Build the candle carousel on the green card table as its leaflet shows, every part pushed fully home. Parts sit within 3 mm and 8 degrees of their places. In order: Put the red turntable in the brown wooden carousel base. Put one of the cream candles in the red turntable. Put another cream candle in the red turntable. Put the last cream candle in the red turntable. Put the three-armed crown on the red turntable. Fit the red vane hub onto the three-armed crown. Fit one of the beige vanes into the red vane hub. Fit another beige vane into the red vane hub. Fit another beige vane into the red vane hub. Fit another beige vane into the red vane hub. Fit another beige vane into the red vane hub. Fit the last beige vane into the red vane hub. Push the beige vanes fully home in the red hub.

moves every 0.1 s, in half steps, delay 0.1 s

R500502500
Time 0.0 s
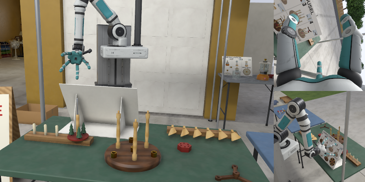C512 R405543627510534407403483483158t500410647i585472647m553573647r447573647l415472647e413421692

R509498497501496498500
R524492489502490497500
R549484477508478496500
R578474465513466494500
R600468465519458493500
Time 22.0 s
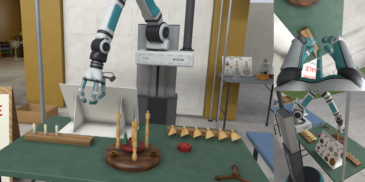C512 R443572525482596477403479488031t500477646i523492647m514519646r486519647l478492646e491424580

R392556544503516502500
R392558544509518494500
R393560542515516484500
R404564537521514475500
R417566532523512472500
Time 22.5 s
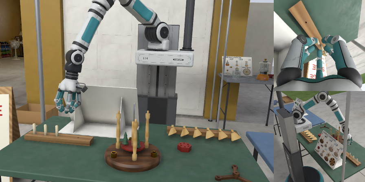C512 R414587537487599489401487501031t500477646i523492647m514519646r486519647l478492646e471441580

R441560521518506480500
R467552514509502489500
R487532506
R497512501
R502502501
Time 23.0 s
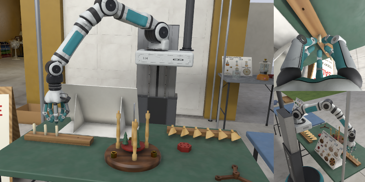C512 R403600541501600500400501505031t500477646i523492647m514519646r486519647l478492646e459462579

hold
hold
hold
hold
R500512500
R500524500
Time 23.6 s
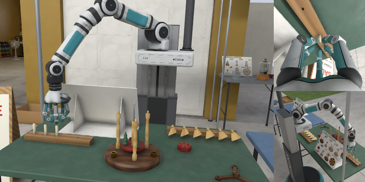C512 R403601541500600500400500505031t500477646i523492647m514519646r486519647l478492646e459462579

R501534503
R499538502
R500536500
R502528501
R502514501
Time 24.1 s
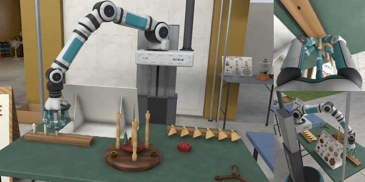C512 R403609541500600500400500505031t500477646i523492647m514519646r486519647l478492646e457469578

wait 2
Rt500501500i498501500m499499500r501498500l501501500
Rt500504500i495502500m498497500r503496500l504502500
Rr503496500
Rt500504500i495502500m497497500r503495500l505502500
Rt500504500i495502500m497497500r503495500l505502500
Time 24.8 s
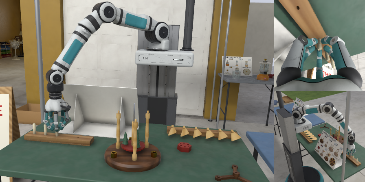C512 R403611541500600500400500505025t500480646i519494647m512517646r488517647l480494647e457470578

Rt500504500i495502500m497497500r503495500l505501500
Rt500504500i494502500m498496500r504495500l505501500
Rt500504500i494502499m498496500r504495499l505502499
Rt500504500i494502499m498496500r504495499l505502500
Rt500501500i499500499m497496500r501499499l501500500
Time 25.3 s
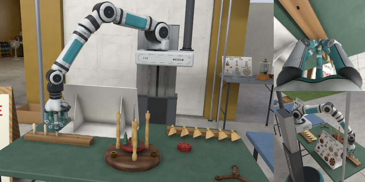C512 R403610541500600500400500505013t500485646i513496648m509512647r492511648l487495647e457470578

Rt500501499i496501498m499499499r502497498l502501499
Rt500507496i487504492m494492494r508489492l511504493
Rt500514492i479507486m489485488r513482486l520507487
Rt500517490i474508482m486481484r516478482l524508483
hold
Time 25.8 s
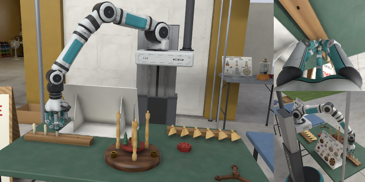C512 R403611541500600500400500505008t500487646i512496647m507510646r493509647l489496646e457470578

Rm487482485
Ri475508483
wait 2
R500486500
R500472500
R505454496500502500500
R515444488500506500500
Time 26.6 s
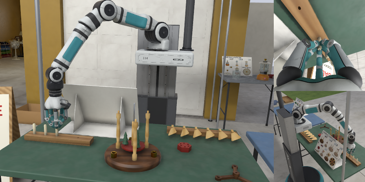C512 R403605541500600500400500505008t500488646i512496647m507510646r493509647l489496646e458465578

R540444464500520500500
R566454440501536498500
R580468426501548498500
R583480421500556500500
R584490419500560500500
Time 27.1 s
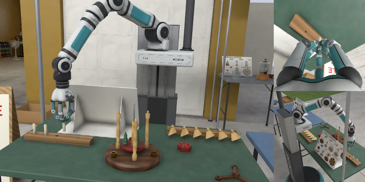C512 R420594524500600500408500540008t500488646i512496647m507510646r493509647l489496646e469455571

R585496417500562500500
R587500418500562500500
R589504419498560499500
R589504422498560499500
R591506426498560499500
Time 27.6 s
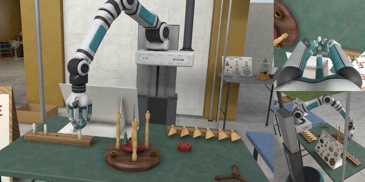C512 R444593502500600500445500584008t500488646i512496647m507510646r493509647l489496646e483456559

R597508432498560499500
R600510439500560500500
R601512456500552500500
R597514475498542499500
R578512498498526499500
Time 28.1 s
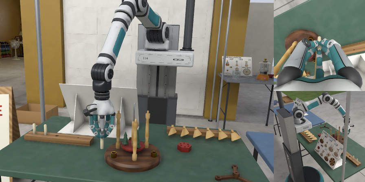C512 R471596487500600500493500600008t500488646i512496647m507510646r493509647l489496646e497458550

R553510511
R526506512498502499500
hold
hold
hold
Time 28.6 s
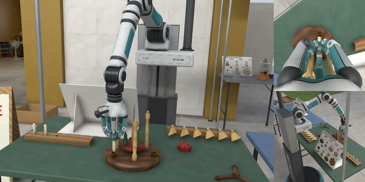C512 R478598489500600499497501600008t500488646i512496647m507510646r493509647l489496646e500456549

hold
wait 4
R499508502499500502500t500516490m488482485r514480483l523506483
R498512503
R499512504499500502500
R501508506
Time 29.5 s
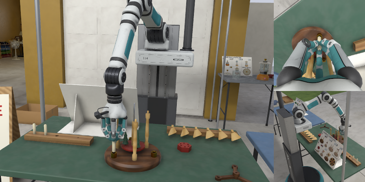C512 R478599489500600499497501600008t500488646i512496647m507509646r493509647l489496646e500457549

R504508505
R502510504
R501514503
R499516502
R499518502
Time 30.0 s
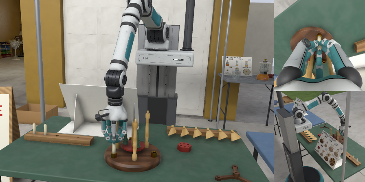C512 R478602489499600499497501600008t500488646i512496647m507509646r493509647l489496646e500459548

R499518502
R499514502
R499510502
R501508503
hold
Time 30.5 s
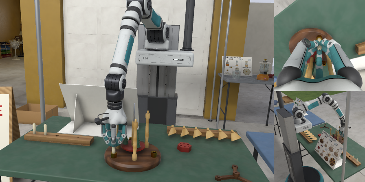C512 R478605489499600499497501600008t500488646i512496647m507509646r493509647l489496646e499461547

hold
Rt500508495i486504492m494491494r507489493l512504493
Rt500501500i499500500m500499500r500499500l501500500
Rt500499500i501500500m500501500r500501500l499500500
hold
Rt500499499i500500499m500500499r500500499l500500499
Ri501500499m501500499r500500499l499500499
Rt500495499i504498499m503504499r497504499l495498499
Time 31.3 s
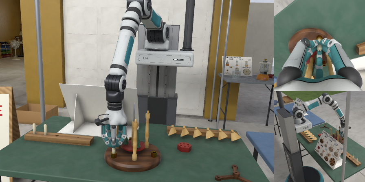C512 R478606489499600499497501600012t500486646i514496648m508511646r492511647l487496646e499462547

Rt500493500i507497499m504506500r495507499l493498500
Rt500495501i505498500m503505501r496506500l495498501
Rt500499501m502502501r498503501
Ri500500501m500500501
hold
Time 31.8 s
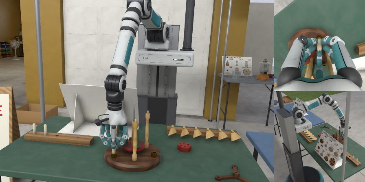C512 R478606489499600499497501600025t500480646i520493647m512516646r488517647l481493646e499462547

Ri499500500r500499500
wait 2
R501486503
R499470502t500498500i502500500m501502500r499501500l498500500
R491458496497500501500t500496500i504499500m503504500r498503500l496499500
R476454494494498501500
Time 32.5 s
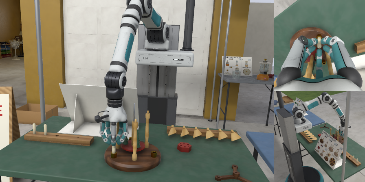C512 R477602489499600499497501600025t500479646i520493647m512517647r488517647l480493647e500459548

R443452499486488507500
R414454511476478515500
R398462531471466522500
R394472548475458527500
R394482560490456527500
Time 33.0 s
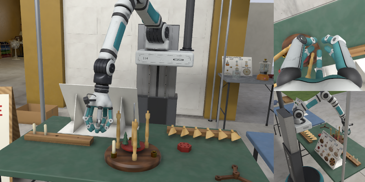C512 R457590492489597479475518595032t500476646i523492647m514520647r486519647l477492647e493448557

R397490566504456524500
R399496570511456519500
R402498572512456518500
R405502576515456517500
R405504579515456517500
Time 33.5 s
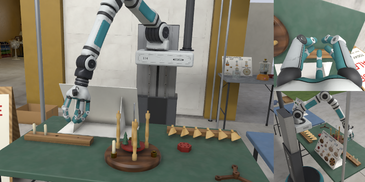C512 R429588510480595476436506577032t500476646i523492647m514520647r486519647l477492647e480444568

R406506577515456517500
R406508577517456514500
R409512574523456501500
R411516571529458488500
R415524564530464479500
